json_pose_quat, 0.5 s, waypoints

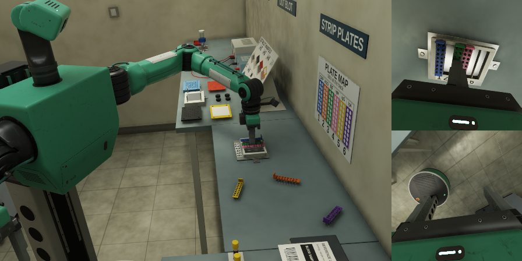R 351 -467 250, 0 0 -100, 0 -100 0, 110. L 499 475 38, 0 0 -100, 43 -91 0, 0. Base. Camera 855 -670 694, -41 79 -45, 90 42 -9
{"right": {"position": [0.351, -0.467, 0.250], "rotation": [0.000, 1.000, 0.000, -0.001], "gripper": 0.110}, "left": {"position": [0.499, 0.475, 0.038], "rotation": [0.002, -0.976, -0.218, -0.002], "gripper": 0.000}, "base": [0.000, 0.000, 0.000]}

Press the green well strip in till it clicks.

{"left": {"position": [0.499, 0.474, 0.022], "rotation": [0.001, -0.976, -0.218, -0.003], "gripper": 0.001}}
